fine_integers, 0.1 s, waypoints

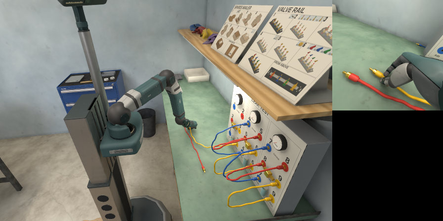R 495 394 15, -6 45 -89, 99 14 0, 1, tips 16 35 125, 16 58 125, 6 44 74. Base. Camera 264 -769 909, 3 86 -52, 100 -7 -6
49548,39407,1489,-18096,-20793,-4270,90,1642,3467,12485,1586,5750,12532,641,4364,7431,0,0,0

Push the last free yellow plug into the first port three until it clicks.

49551,39227,1102,-18397,-16467,-7961,0,1536,4187,12432,1697,5071,12569,632,4421,7364,21,0,-2
